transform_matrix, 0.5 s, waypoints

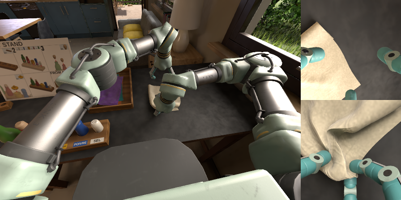R 423 -122 21, 30 5 -95, -94 -16 -30, 21, tips 0 -39 147, 8 2 145, -8 3 146. L 619 -173 105, 33 -10 -94, 91 -24 35, 81, tips 0 49 147, 42 -24 146, -42 -24 147. Base. Head -10 48. Camera 104 -16 478, 65 -11 -75, -17 -98 0
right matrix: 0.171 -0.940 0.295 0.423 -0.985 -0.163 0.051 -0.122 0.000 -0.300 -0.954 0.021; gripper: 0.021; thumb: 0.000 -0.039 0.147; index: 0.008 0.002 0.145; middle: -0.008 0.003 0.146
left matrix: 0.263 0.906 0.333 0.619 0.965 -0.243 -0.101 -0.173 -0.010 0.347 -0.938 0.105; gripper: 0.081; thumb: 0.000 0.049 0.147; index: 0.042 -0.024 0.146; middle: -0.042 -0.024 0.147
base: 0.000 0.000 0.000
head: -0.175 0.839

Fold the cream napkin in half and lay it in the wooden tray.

right matrix: 0.109 -0.958 0.264 0.405 -0.994 -0.104 0.033 -0.125 -0.004 -0.266 -0.964 0.024; gripper: 0.006; index: 0.004 0.002 0.144; middle: -0.004 0.002 0.144
left matrix: 0.263 0.906 0.333 0.619 0.965 -0.243 -0.100 -0.173 -0.010 0.348 -0.938 0.105; gripper: 0.082; index: 0.042 -0.024 0.147; middle: -0.042 -0.025 0.147
head: -0.176 0.839
